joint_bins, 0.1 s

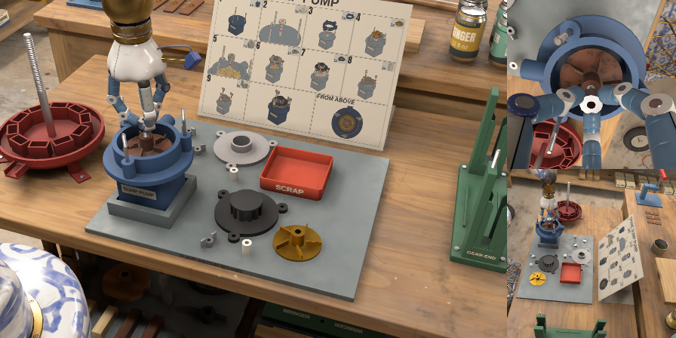R joints 24 18 23 110 -9 53 -157, 472 -30 992, 0 -1 -100, -94 33 -1, 15, tips 0 -16 145, 14 7 145, -13 8 145. Torso joints 537. Base. Camera -247 -452 1530, 75 24 -62, 31 -95 1

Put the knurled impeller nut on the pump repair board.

129 124 128 122 131 138 126 1 128 128 128 128 128 128 128 128 128 128 128 128 128
